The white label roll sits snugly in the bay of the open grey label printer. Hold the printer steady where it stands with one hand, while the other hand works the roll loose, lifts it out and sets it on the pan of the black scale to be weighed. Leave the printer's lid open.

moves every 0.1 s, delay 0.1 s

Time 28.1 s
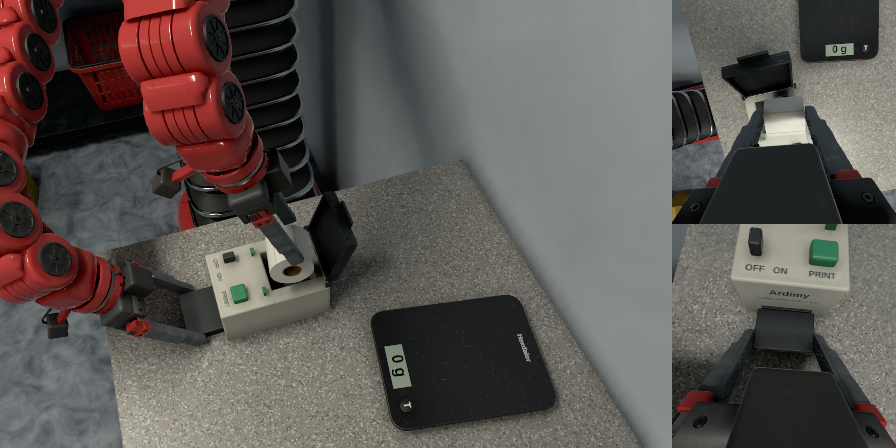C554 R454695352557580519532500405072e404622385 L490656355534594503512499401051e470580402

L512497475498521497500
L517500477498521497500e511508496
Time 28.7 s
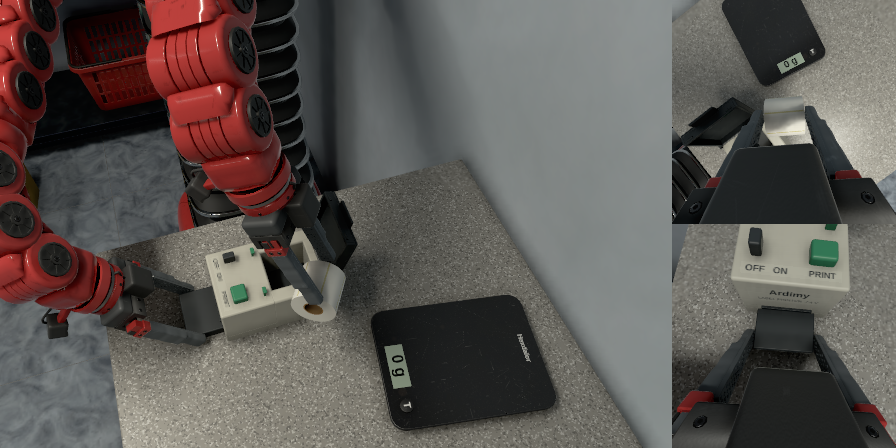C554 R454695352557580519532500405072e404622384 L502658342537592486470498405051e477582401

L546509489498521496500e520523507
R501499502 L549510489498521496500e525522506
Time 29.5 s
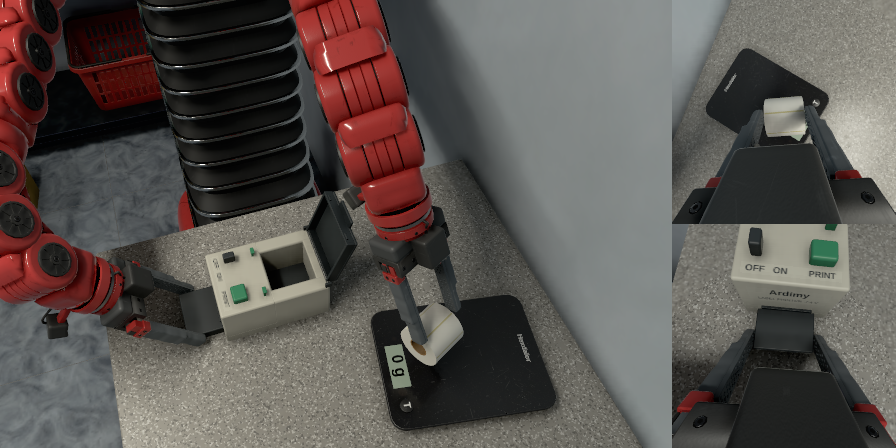C554 R454695352557580519532500405072e404622384 L537666332532588464424500435051e501589403

L528522495498513499500e531517498
L515523499499507499500e519521499
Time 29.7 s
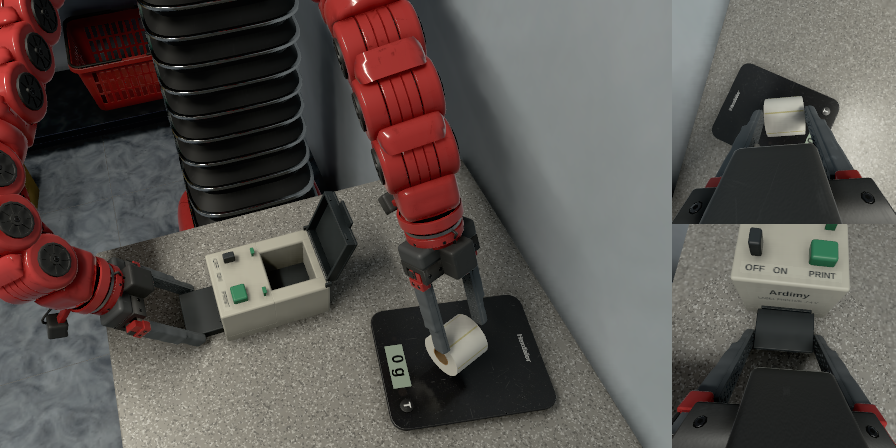C554 R454695352557580519532500405072e404622384 L543670331529587460419501442051e507592402

L506521500
L501517502
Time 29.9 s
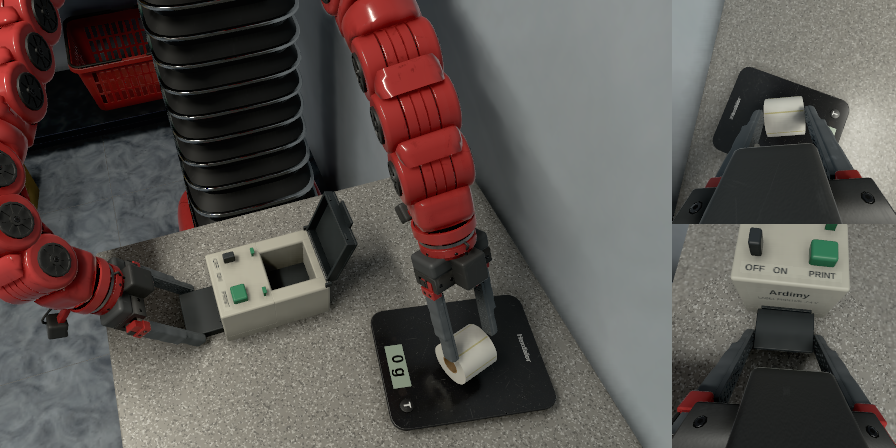C554 R454695352557580519532500405072e404622384 L544674330529587459417501444051e509595402

L500513503
hold
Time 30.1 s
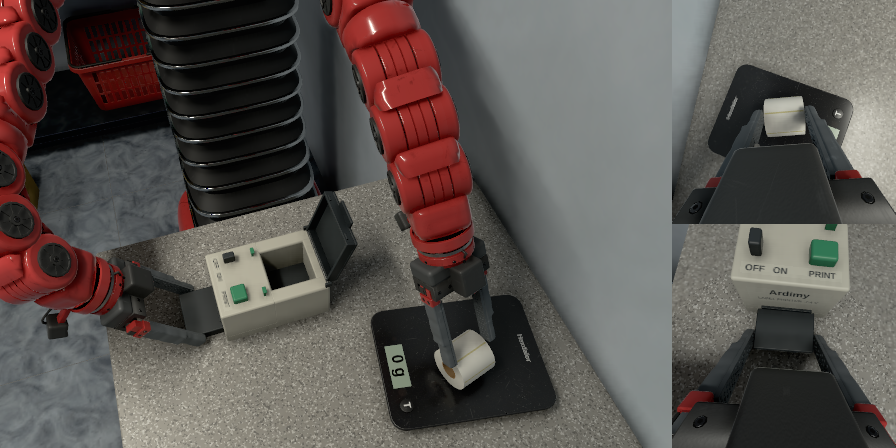C554 R454695352557580519532500405072e404622384 L544677330529587459417501444051e509598402

hold
hold
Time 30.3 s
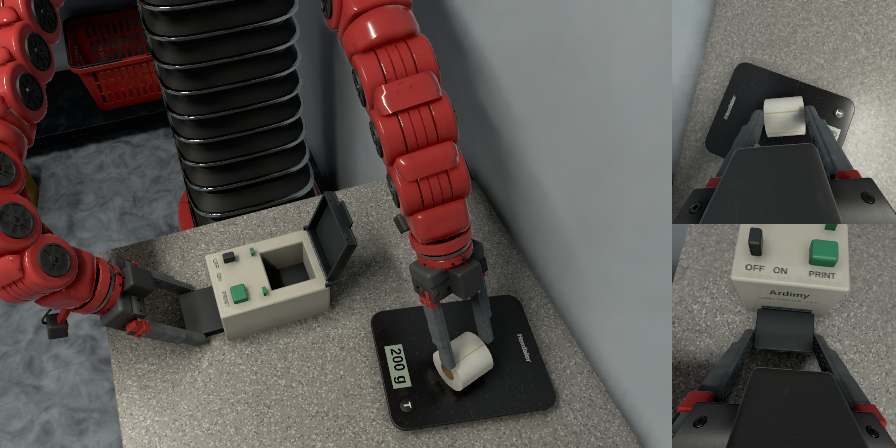C554 R454695352557580519532500405072e404622384 L544678330528587459417500444051e509598402

hold
R501499502500500500510 L501500502500500500517
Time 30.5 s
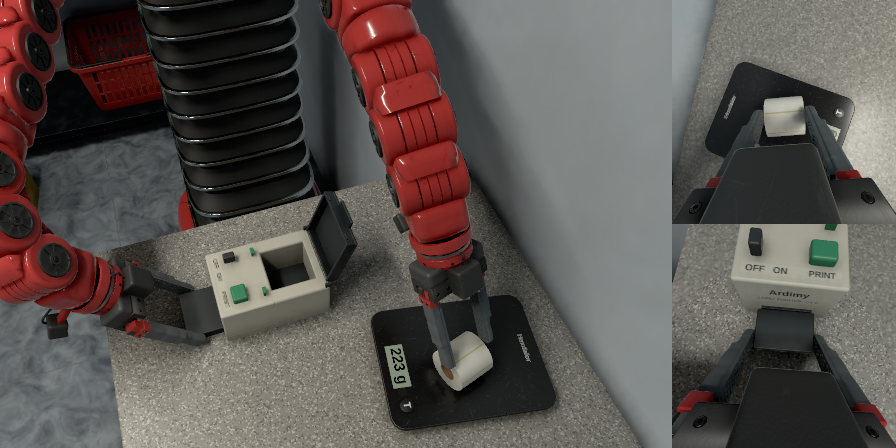C554 R454695352557580519532500405072e404622384 L544678330528587459417501444051e509598402

hold
hold
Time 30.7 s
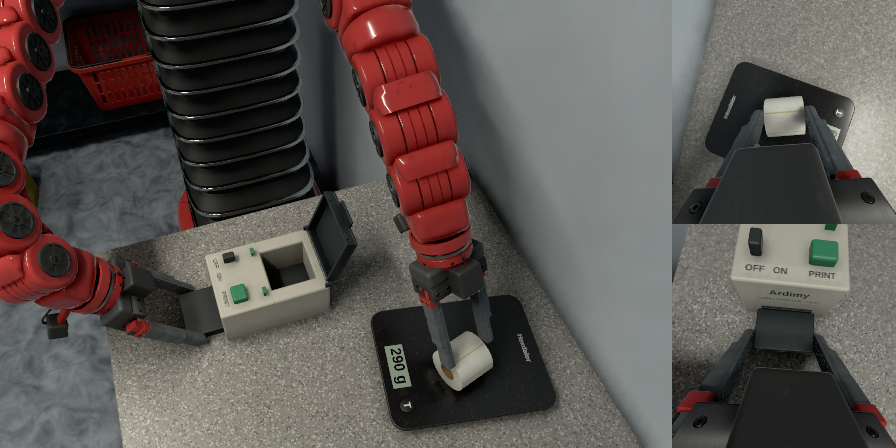C554 R454695352557580520532500405080e404622384 L544678330528587459417500444051e509598402

R500498502
hold
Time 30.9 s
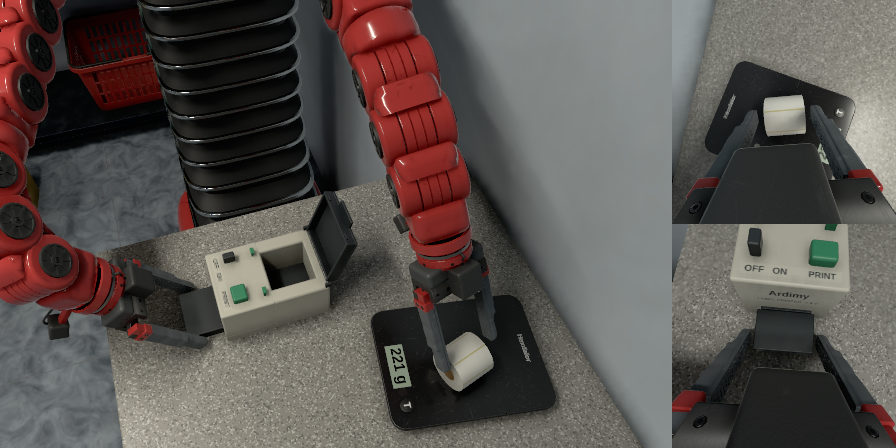C554 R454695352557580520532500405080e404622384 L544678330528587459417501444068e509599402

hold
hold
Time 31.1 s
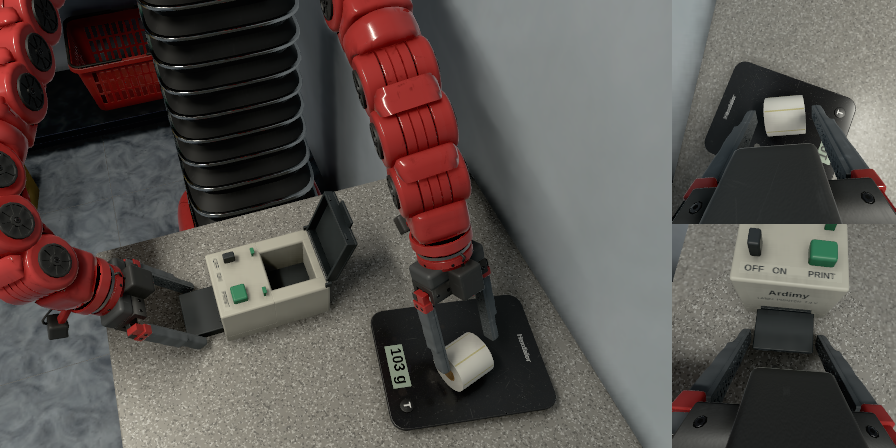C554 R454695352557580520532500405080e404622384 L544678330528587459417501444068e509598402

hold
R500498502 L501496501500500500509
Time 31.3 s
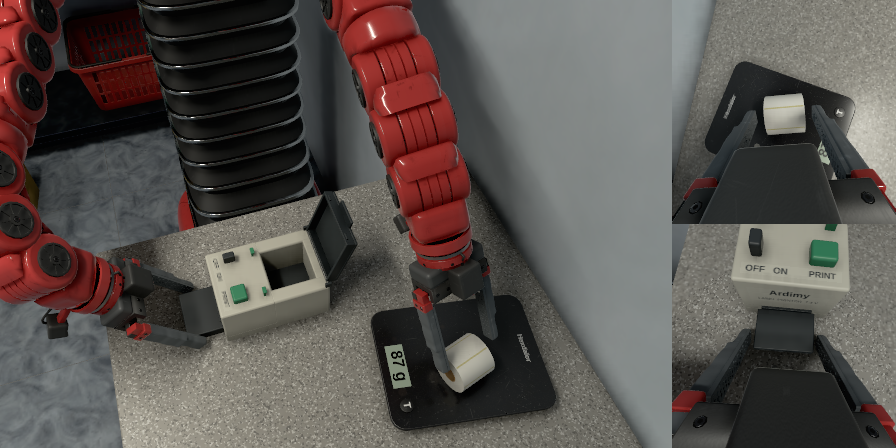C554 R454695352557580520532500405080e404622384 L544678330528587459417501444068e509598402

R494495500 L501487502
R487491497 L501474503500500500511
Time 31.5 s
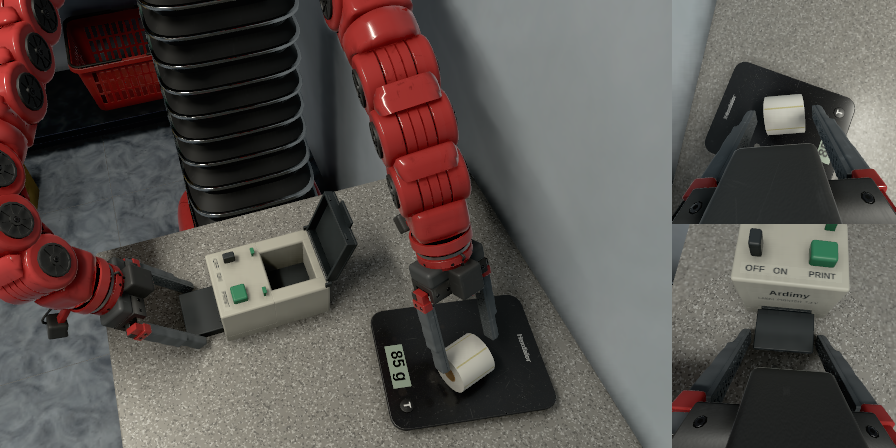C554 R453694352557580520532500405080e404622384 L544677330528587459417501444077e509597402

R478486494 L496460509
R473483493 L491452514e484465511
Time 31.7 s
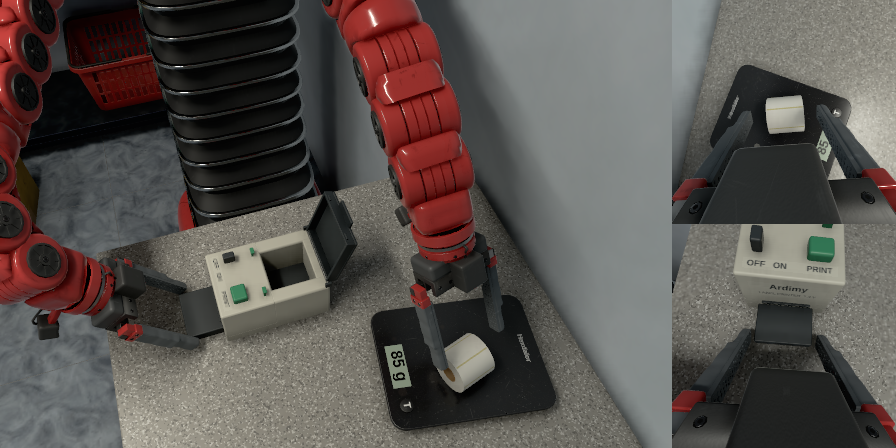C554 R450692350557580519532500405080e402621384 L544670331528587459417500444080e508590403

R473483493 L488456517500500500500e478478516
R479486494 L491463515e477497515
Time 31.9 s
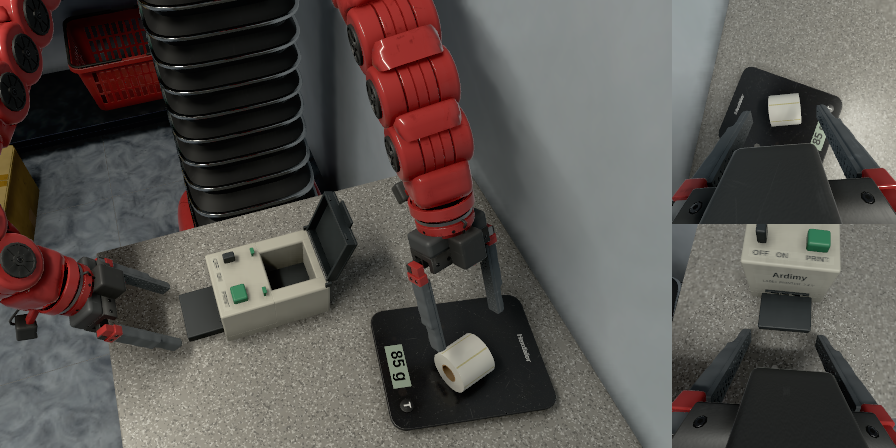C554 R444689348557580519532500405080e398619383 L541662334527586458417499445080e504584407

R488491498 L496479511e485505508
hold
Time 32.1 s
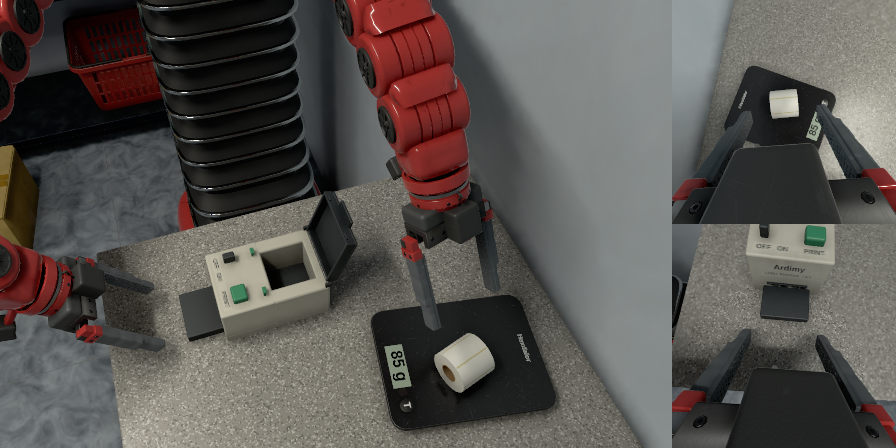C554 R441687347557580519532500405080e397617381 L540657336527587458417500444080e501584409

L502497502
hold
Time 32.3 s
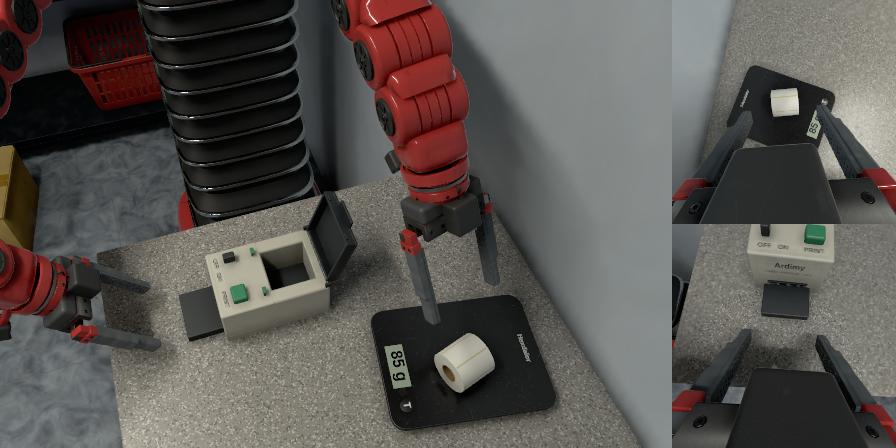C554 R441687347557580519532500405080e397617381 L540657336528587459417500444080e501585409

hold
R501498503
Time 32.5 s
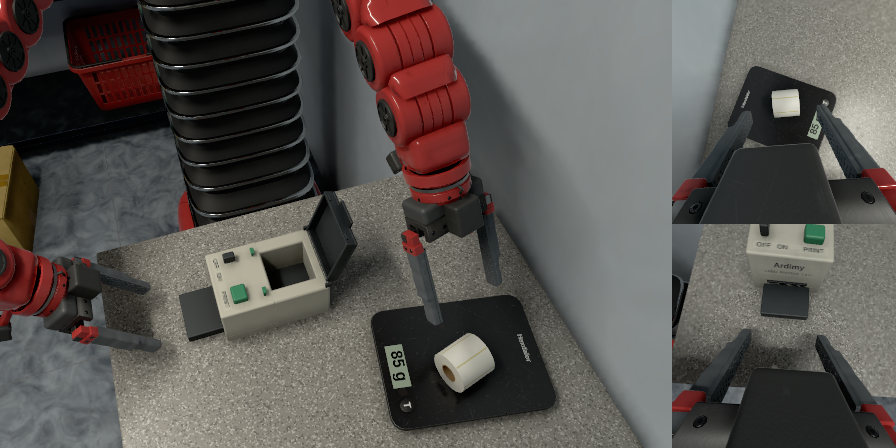C554 R441687347557580520532500405080e397617381 L540657336528587459417500444080e500585410

hold
R502499503 L499498501
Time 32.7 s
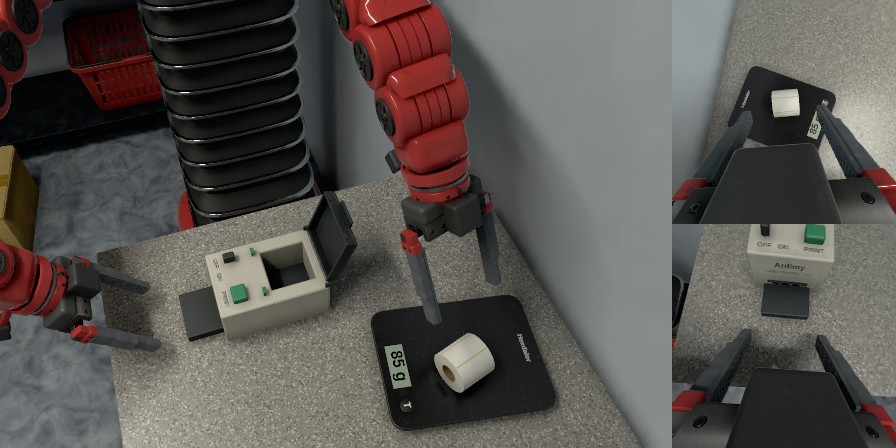C554 R441687347557580519532500405080e397617381 L540657337528587459417501444080e500585410

R501499503
hold
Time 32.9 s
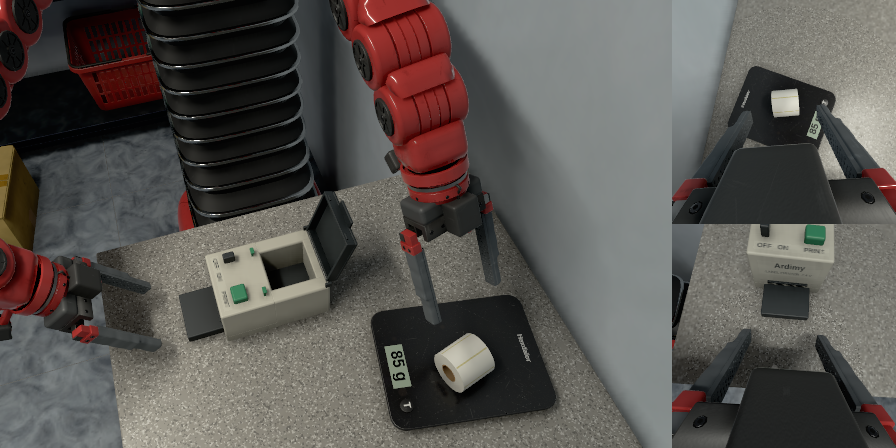C554 R441687347557580520532500405080e397617381 L540656336528587459417501444080e500585409

R500498503
hold
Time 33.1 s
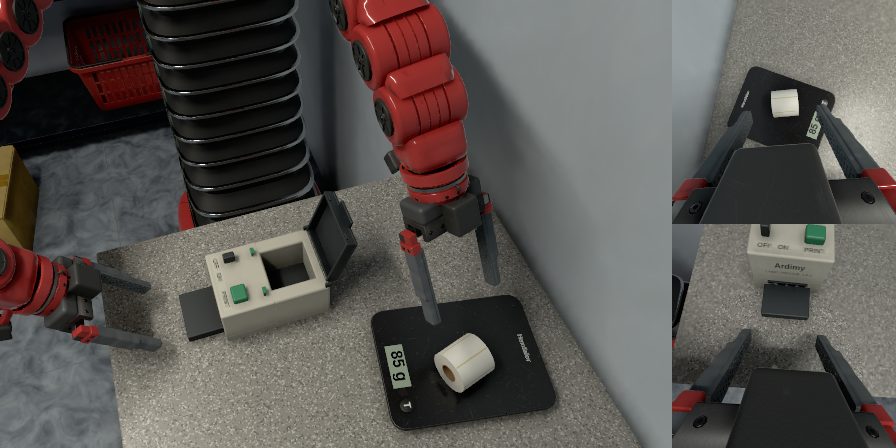C554 R441687347557580520532500405080e397617382 L540656336528587459417501444080e500585410

hold
hold
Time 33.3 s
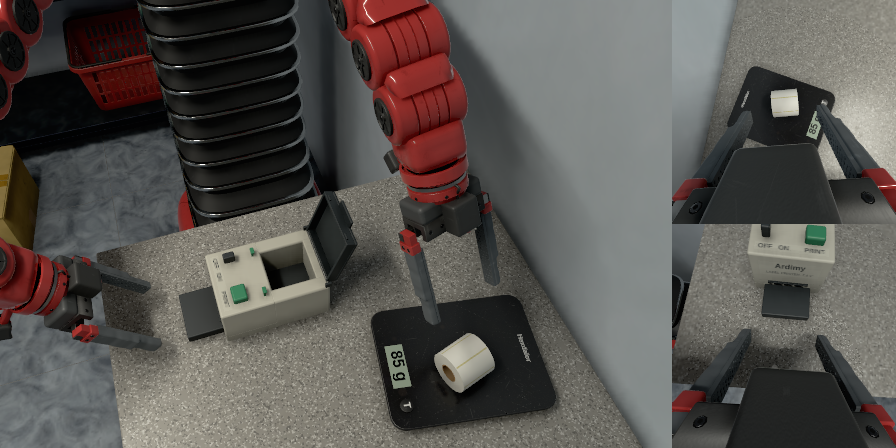C554 R441687347557580520532500405080e397617382 L540656336528587459417501444080e500585409

hold
hold
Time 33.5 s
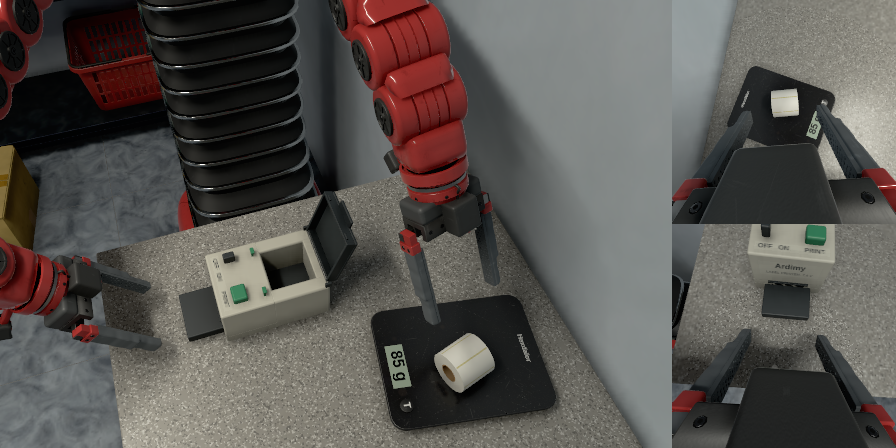C554 R441687347557580520532500405080e397617382 L540656336528587459417501444080e500585409

hold
hold
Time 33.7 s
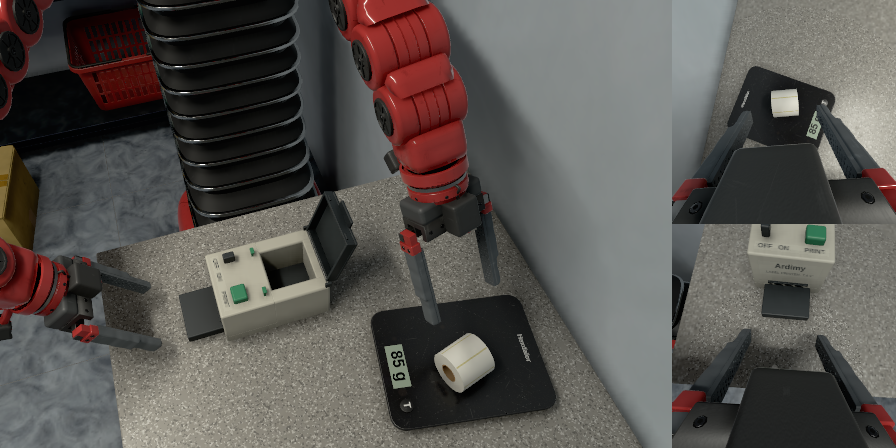C554 R441687347557580520532500405080e397617382 L540656336528587459417501444080e500585410

hold
hold
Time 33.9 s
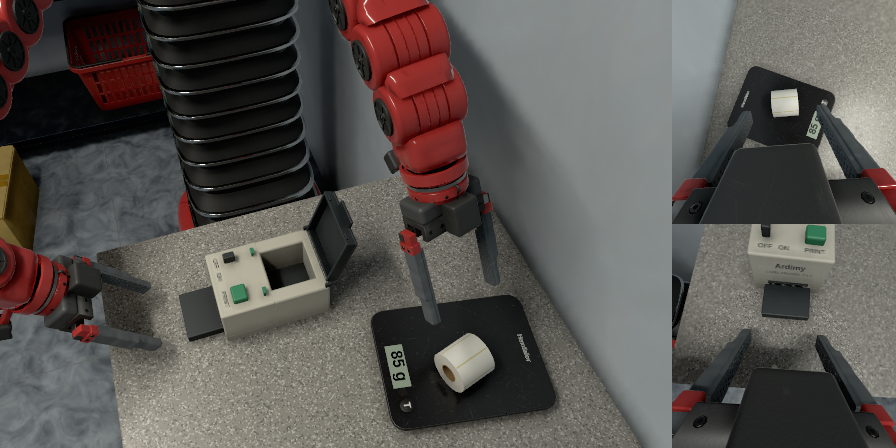C554 R441687347557580520532500405080e397617382 L540656336528587459417501444080e500585410

hold
hold
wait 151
done
